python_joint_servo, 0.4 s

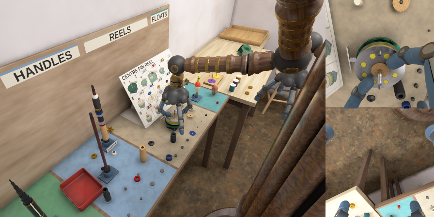R joints 37 27 -88 105 28 -104 -32, 505 7 185, 0 0 -100, 0 100 0, 195, tips 0 -110 179, 109 0 179, 0 109 179, -109 0 179. L joints -36 45 123 105 -37 -79 32, 382 490 75, 0 0 -100, 50 -87 0, 37, tips 0 29 163, 134 0 168, 0 -28 163, -131 0 169. Torso joints 565. Base. Camera -391 301 764, 74 24 -63, 31 -95 0
right.servo_j([0.643, 0.473, -1.535, 1.825, 0.486, -1.813, -0.557])
right.gripper.move(0.195)
right.move_thumb(0.000, -0.110, 0.179)
right.move_index(0.109, 0.000, 0.179)
right.move_middle(0.000, 0.109, 0.179)
right.move_ring(-0.109, 0.000, 0.179)
left.servo_j([-0.637, 0.779, 2.149, 1.832, -0.641, -1.382, 0.558])
left.gripper.move(0.037)
left.move_thumb(0.000, 0.029, 0.163)
left.move_index(0.134, 0.000, 0.168)
left.move_middle(0.000, -0.028, 0.163)
left.move_ring(-0.131, 0.000, 0.169)
torso.move(0.565)
base.move(0.000, 0.000, 0.000)

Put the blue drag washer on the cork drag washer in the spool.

left.servo_j([-0.637, 0.782, 2.147, 1.840, -0.644, -1.388, 0.556])
left.gripper.move(0.042)
left.move_thumb(0.000, 0.031, 0.163)
left.move_index(0.147, 0.000, 0.157)
left.move_middle(0.000, -0.031, 0.163)
left.move_ring(-0.145, 0.000, 0.158)
